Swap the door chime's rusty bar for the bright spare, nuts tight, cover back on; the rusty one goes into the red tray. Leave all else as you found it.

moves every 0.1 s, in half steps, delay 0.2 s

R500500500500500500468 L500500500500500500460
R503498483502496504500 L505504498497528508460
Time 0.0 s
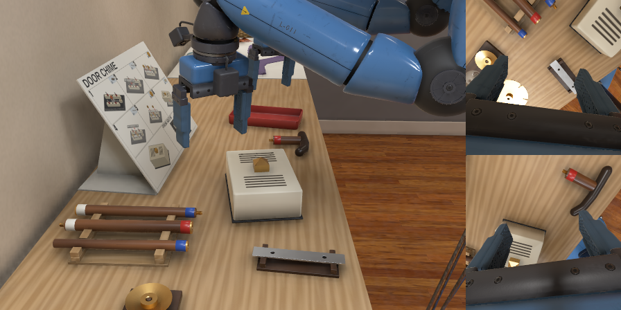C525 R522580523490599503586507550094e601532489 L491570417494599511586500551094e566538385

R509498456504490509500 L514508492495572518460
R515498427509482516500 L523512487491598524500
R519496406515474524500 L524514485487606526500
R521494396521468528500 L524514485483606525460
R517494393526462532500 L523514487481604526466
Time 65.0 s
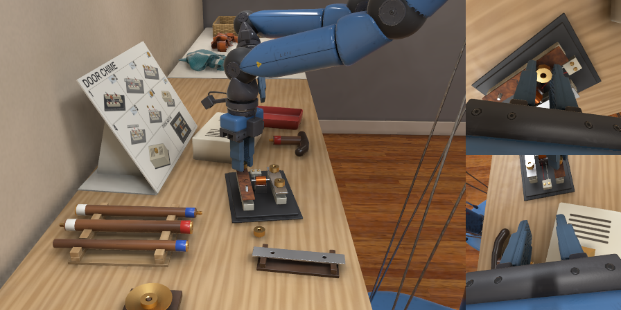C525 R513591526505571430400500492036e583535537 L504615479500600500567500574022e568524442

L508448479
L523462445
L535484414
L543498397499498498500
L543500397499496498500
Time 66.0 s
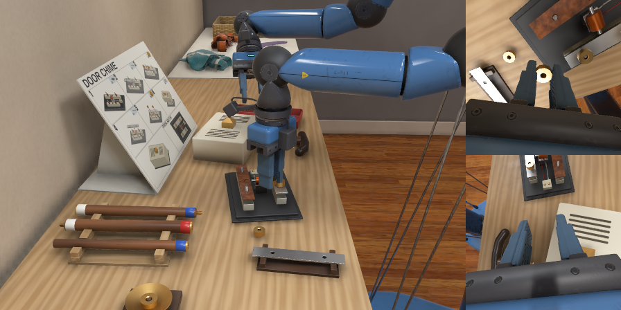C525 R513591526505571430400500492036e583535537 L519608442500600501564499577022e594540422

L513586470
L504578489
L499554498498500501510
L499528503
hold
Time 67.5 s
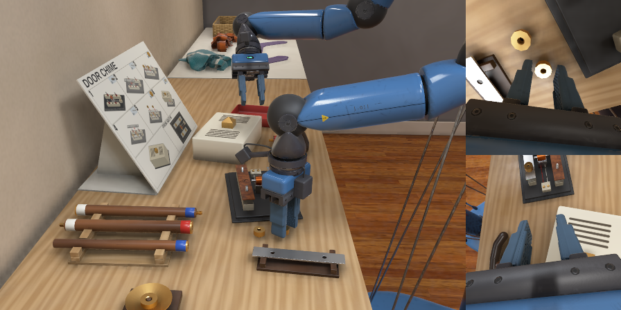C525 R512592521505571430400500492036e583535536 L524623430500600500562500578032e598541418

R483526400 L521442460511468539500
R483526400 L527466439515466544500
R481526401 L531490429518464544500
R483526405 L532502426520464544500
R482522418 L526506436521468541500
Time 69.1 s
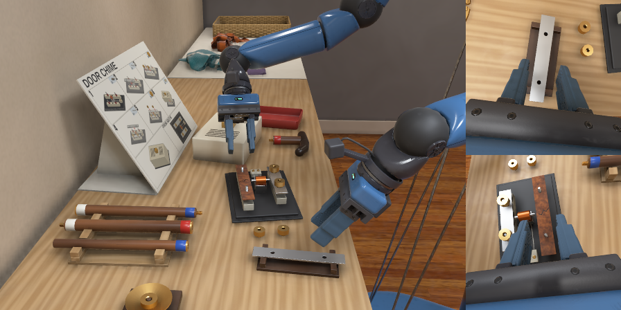C525 R504606477505571430400500492036e574532521 L534611407442581510517500598040e641539422

R499528498
R501508502
hold
R503500501500500500464 L502498499
hold
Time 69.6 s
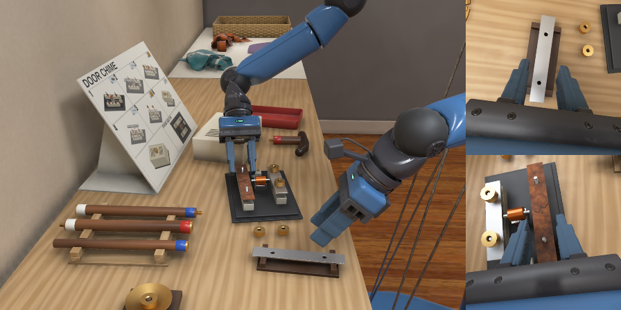C525 R504617474505571429400500492036e565527520 L534611407442581510517500598040e641539422

hold
hold
hold
hold
hold
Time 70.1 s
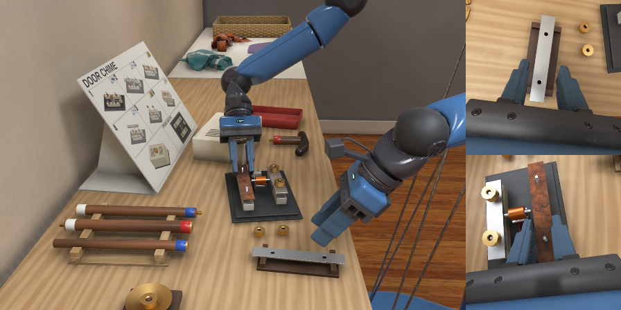C525 R505617474505571429400500492025e565527520 L534611407442581510517500598040e641539423

hold
R500480500
R500458500
R500434500
R503420507500504500500
R510438537499520498500
R517464571499536498500
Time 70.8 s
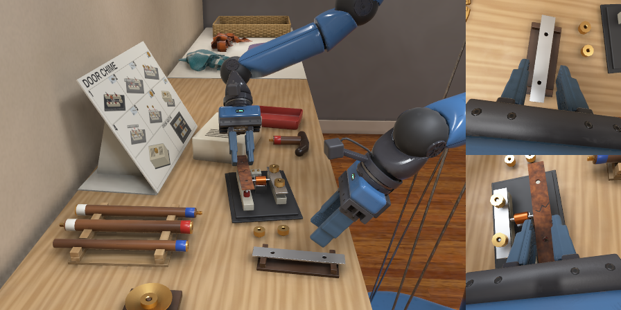C525 R504608474505571430400500492025e573532520 L534611407442581510517500598040e641539423

R523486593497544499500
R524496601500548500500
R523500604500550500500
R523502604500550500500
R523502604500550500500
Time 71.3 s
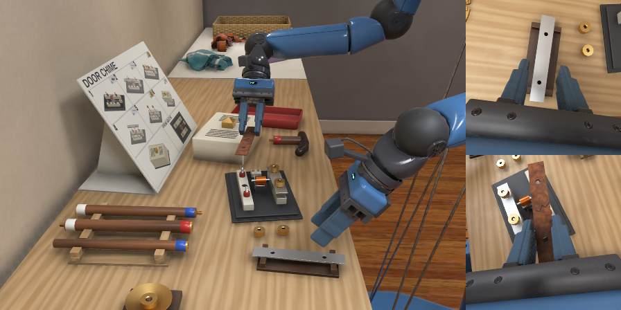C525 R509599494483571432403500524025e597541525 L534611407442581510518500598040e641539423

R524502606502550499500
R525502607501550497500
R526502609501550497500
R526502609502550499500
R526502609502552499500
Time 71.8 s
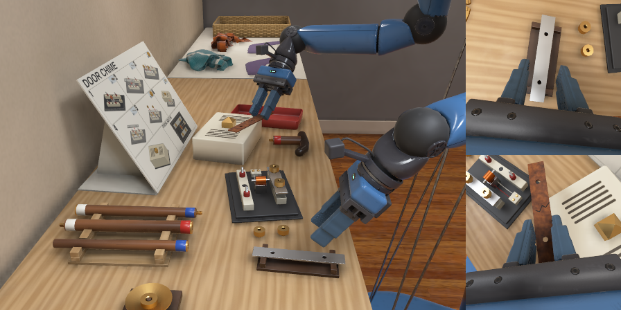C525 R516599522455572447425501566025e616543524 L534611407442581510517500598040e641539423

R526502611502552499500
R526502611502550499500
R529502612502550499500
R529502612502552499500
R529502612502552499500
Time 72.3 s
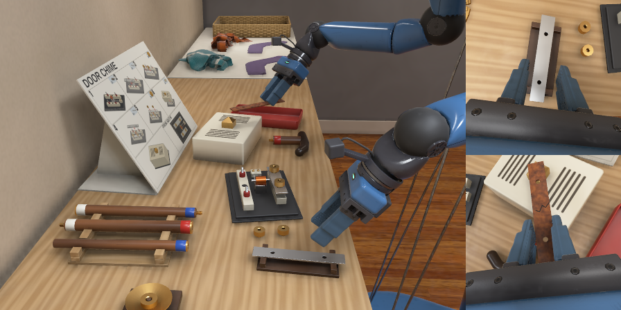C525 R524599552437573474463501593025e623543518 L534611407442581510517500598040e641539423

R530502609502550499500
R528502595502542499500
R523502575502534499500
R513502543502520499500
R502500514
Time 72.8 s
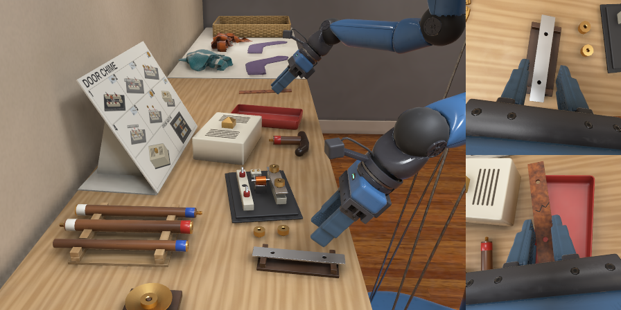C525 R532599580432573504507501600025e622543517 L534610407442581510517500598040e641539423

hold
hold
R500532500
R501566502
R499586503
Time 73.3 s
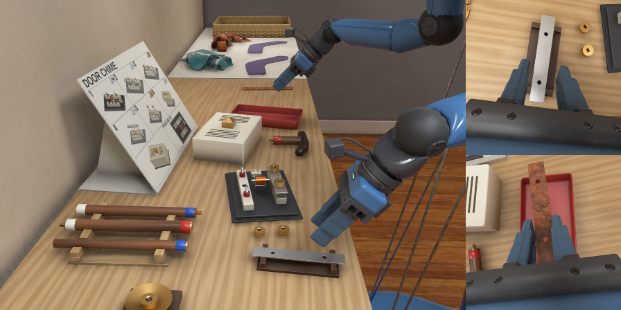C525 R533599586433574511516500599025e621543518 L534611407442581510517500598040e641539423

R498592501
R500576500
R502554499500500500510
R502526499
hold
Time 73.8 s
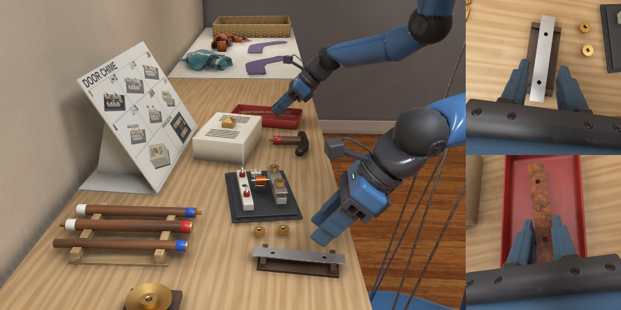C525 R533621586433573510515500599025e617543523 L534610407442581510517500598040e641539423

R502498499
hold
hold
hold
hold
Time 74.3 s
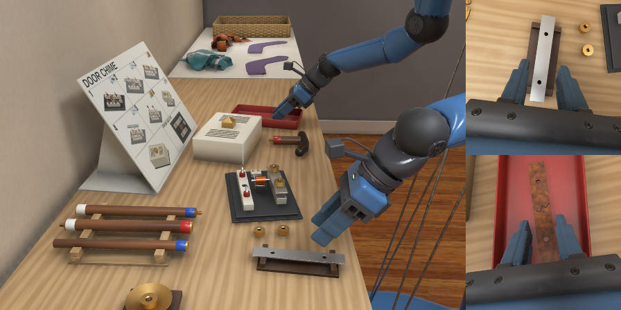C525 R533624586433573510515500599035e616543525 L534611407442581510517500598040e641539423

R496480500
R492458502 L500504500
R487440501 L496526502500498500500
R487432501 L494548501
R487440501 L496554500
R489456501 L497546499
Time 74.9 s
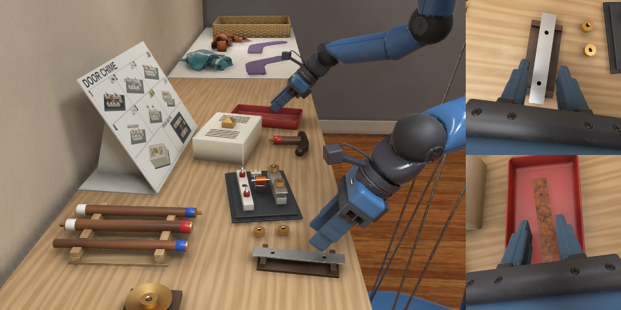C525 R531614586433573511516500599035e617543523 L533615407442581510517500599040e640539422

R494476501 L498524501
hold
L502500499
L502500499500500500460
hold
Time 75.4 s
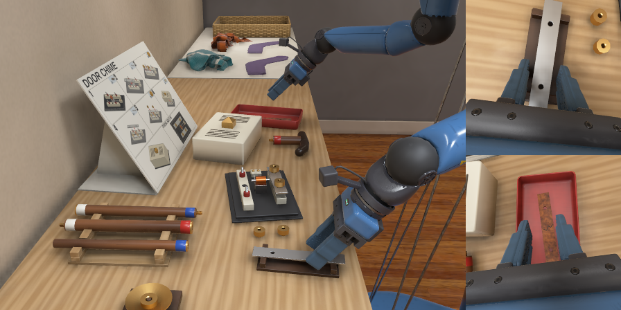C525 R529606587433573510515500599035e618543521 L533622407442581510517500599040e636540421

hold
hold
hold
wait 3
R494488492 L500466500
R491478484506494499500 L499432503
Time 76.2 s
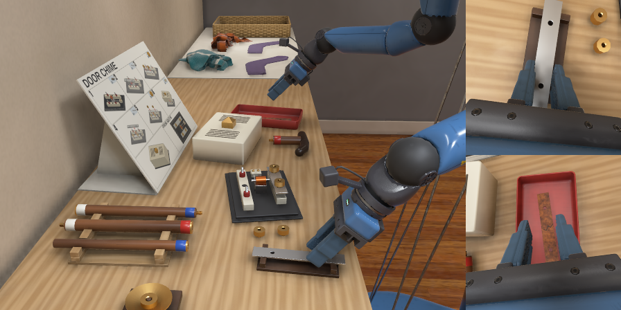C525 R529606587433573510515500599035e618543521 L533622407442581510517500599025e636540421

R489474481531468495500 L493418514501510502500
R489474481558442491500 L484424532501522502500
R489474481568428491500 L473450552500534500500
R489476481571424487500 L463478568500546500500
R487476482573424486500 L458494576503552501500
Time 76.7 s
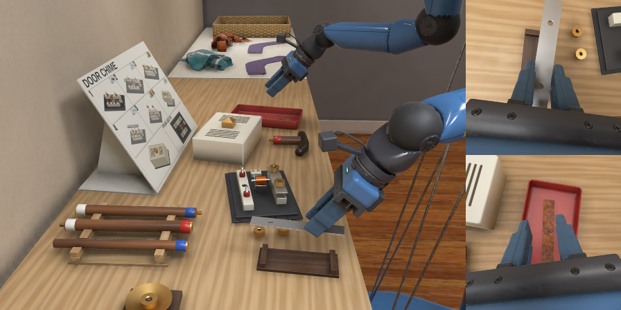C525 R527601583433573512492477597035e620543519 L531607411443581514524500597025e640540421

R485476482573424486500 L458498576502552499500
R486478480573424486500 L460498576500552500500
R487482477573424486500 L462500577501554502500
R487484475573424486500 L464500576503554501500
R484486474572424485500 L463498574502554499500
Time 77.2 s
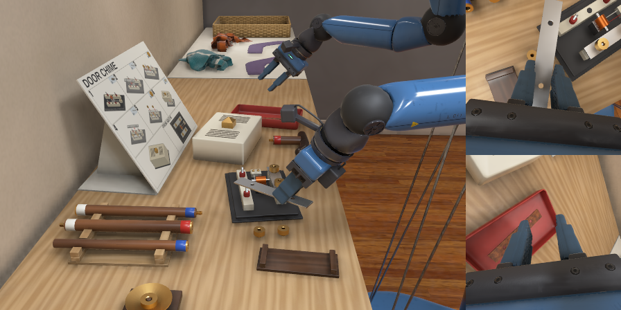C525 R523594578433573514434433533035e623543518 L521604430456581538565500576025e625542416

R484490474574422484500 L463498574500552500500
R483494473576422483500 L463500574500552500500
R483498473576422483500 L463504572500552500500
R483498473573422482500 L466510566502550499500
R483500473573422482500 L477526546502534499500
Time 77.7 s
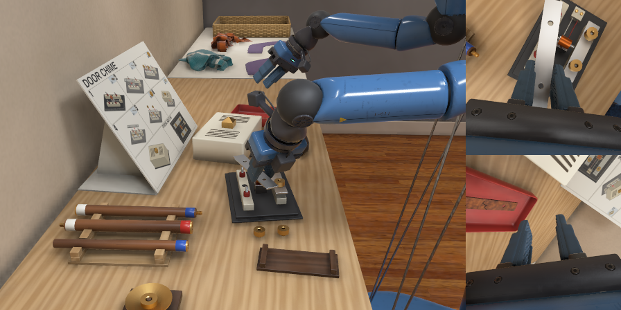C525 R519591570433572516436455437035e625542517 L511604451480581555594500535025e602542416

R483498473575424481500 L488540523501516502500
R485498472575424481500 L499530507501506502500
R485498472575422481527
R485498472574422479500
R485500472574424479500
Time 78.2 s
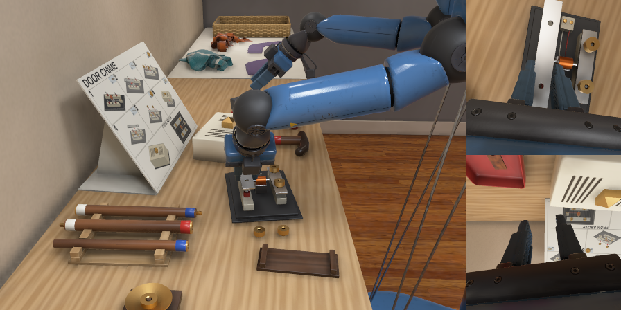C525 R514591563433572519499524403035e626542519 L506611462495581559600500508025e584537419

R483500473574424479500
R483500473573424478500
R483500473573424478500
R483500473573424478500
R483498473573426478500
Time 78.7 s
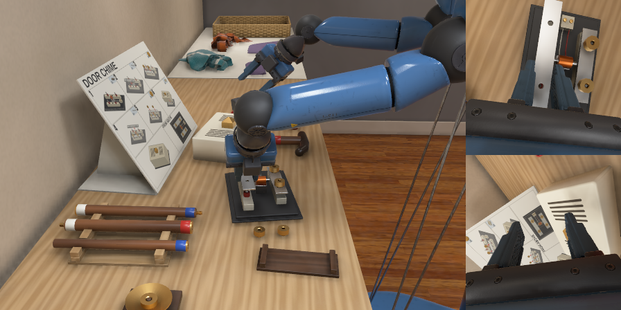C525 R510591555434572521563569465062e625542521 L506611461495581559600500508025e584537419

R485498472571426477500
R485500472571426477500
R483500473571428477500
R483498473571428477500
R485498476564434477500
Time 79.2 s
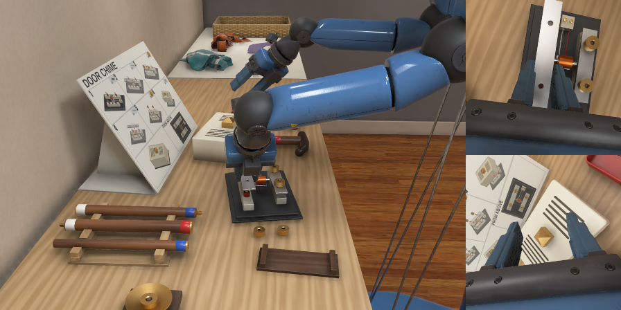C525 R505591547434571523568544559062e623543522 L506611461495581559600500509025e584537419

R492500486540460486500
R498500495514486496500
hold
hold
L500502500
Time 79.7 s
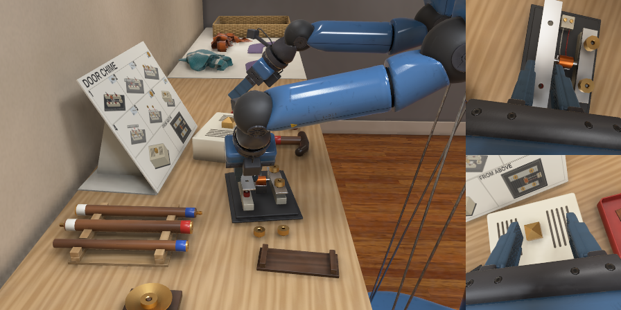C525 R502591542434571525535499594062e620543523 L506611461495581559600500509025e584537419

L497508499
L497514499
L500518500
L502520499
L502520499
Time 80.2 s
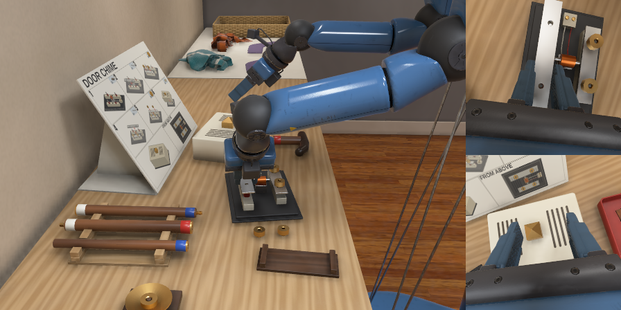C525 R502591542434571525535500594062e620543523 L505613461495581559600500508025e582536419

hold
L500502500
hold
hold
L500500500500500500510
L500500500500500500508
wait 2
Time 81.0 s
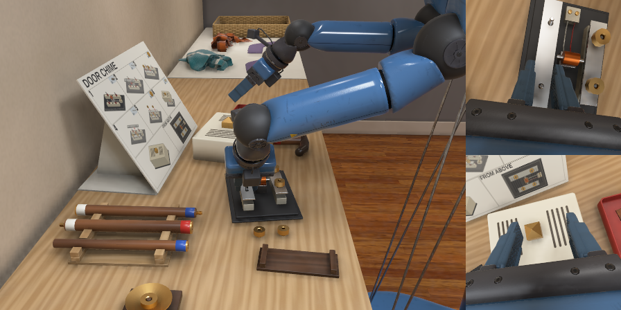C525 R502591542434571525535500594062e620543523 L506617461495581559600500509025e581536419

L500494500
L500470500
L505448496497498499500
L521452469486484489500
L540470438474468477500
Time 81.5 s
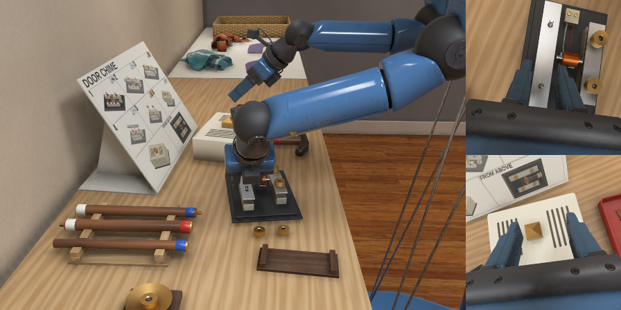C525 R502591542434571525535500594062e620543523 L505614461495581559600500509033e582536419

L550490418463456473500
L555506409456446472500
L555518409455442474500
L551526413455440479500
L534540440458446486500
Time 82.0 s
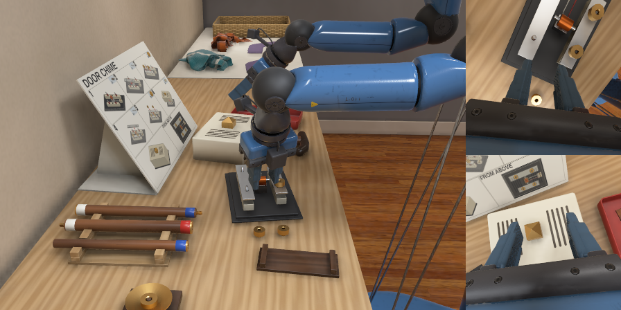C525 R502591542434570525535500594062e620543523 L514607447496592538593489536033e596541417

L515548471464456492500
L506534489476474496500
hold
hold
hold
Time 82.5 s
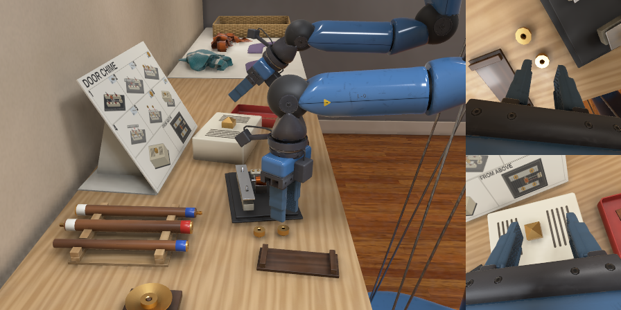C525 R502591542434571525535500594062e620543523 L523617431500600501563499578033e600541418

hold
hold
L499522498500498500500
L499542498
L500546500
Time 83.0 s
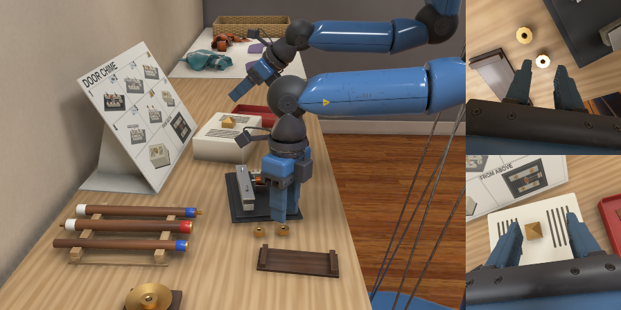C525 R502591542434570525535500594062e620543523 L523617431500600500563500578033e600541418

L500538500
L500522500
hold
hold
L502498499500500500467
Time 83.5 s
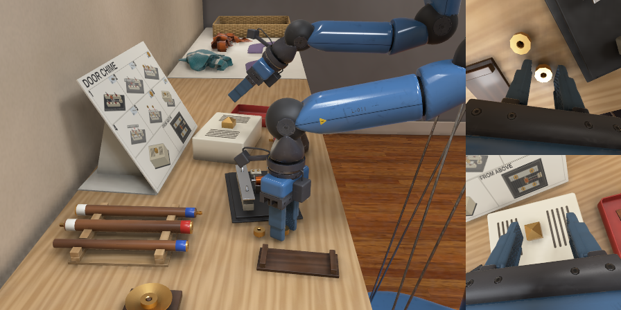C525 R502591542434571525535500594062e620543523 L523627431500600500562500579033e597541419

hold
hold
hold
hold
hold
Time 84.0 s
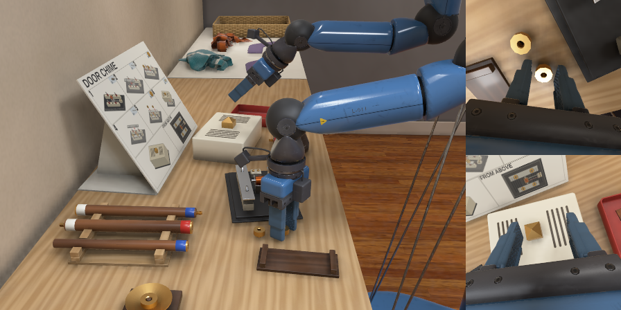C525 R502591542434571525535500594062e620543523 L523627431500600500562500578028e597541418

hold
hold
L500472500
L499442503
L496424511
L493420523
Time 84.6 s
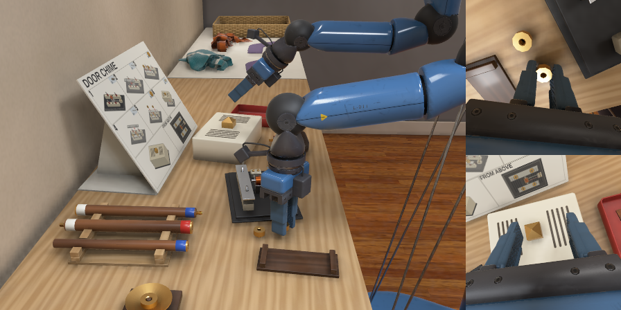C525 R502591542434571525535500594062e620543523 L523623431500600500562500579022e598541418

L481442550
L469470576500502500500
L466488588
L465496591502502499500
L465500591502504499500
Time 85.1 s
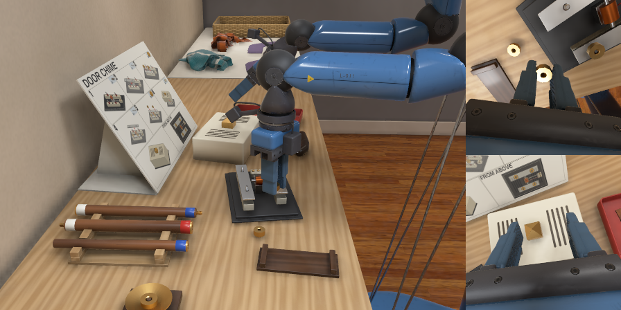C525 R502591542434570525535500594062e620543523 L518608444500600500563500578022e595540421

L466502588
L466500588501502502500
L465500586
L470500575
L477498556502502499500
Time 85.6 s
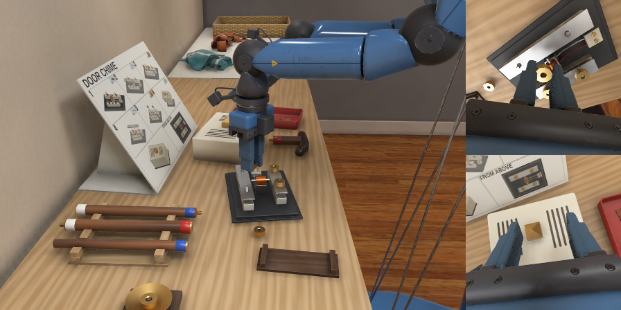C525 R502591542434570525535500594062e620543523 L508609469500600500564500577022e580533433

L489498529
hold
R502498499 L502500499
hold
hold
